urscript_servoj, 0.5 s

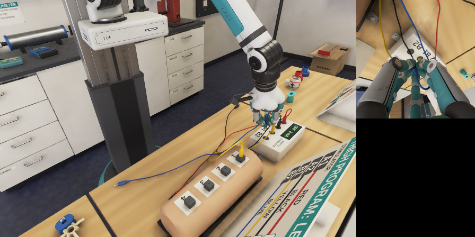R joints -21 63 75 25 38 -91, 651 305 135, 0 29 -96, -5 96 28, 10, tips 0 -16 148, 12 -2 148, 6 9 148, -7 9 148, -12 -3 147. Torso joints 861. Base. Camera 1012 -244 581, -71 40 -58, 52 85 -6
servoj([-0.3746, 1.1053, 1.3019, 0.4421, 0.6716, -1.5875])
rq_move(239)
set_thumb([0.000, -0.016, 0.148])
set_index([0.012, -0.002, 0.148])
set_middle([0.006, 0.009, 0.148])
set_ring([-0.007, 0.009, 0.148])
set_little([-0.012, -0.003, 0.147])
set_torso([0.861])
set_base([0.000, 0.000, 0.0000])

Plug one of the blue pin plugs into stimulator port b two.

servoj([-0.3783, 1.1609, 1.2394, 0.4642, 0.6748, -1.5997])
rq_move(255)
set_thumb([0.000, -0.012, 0.146])
set_index([0.003, 0.000, 0.143])
set_middle([0.004, 0.005, 0.146])
set_ring([-0.004, 0.005, 0.146])
set_little([-0.003, -0.001, 0.143])
set_base([0.000, 0.000, -0.0001])
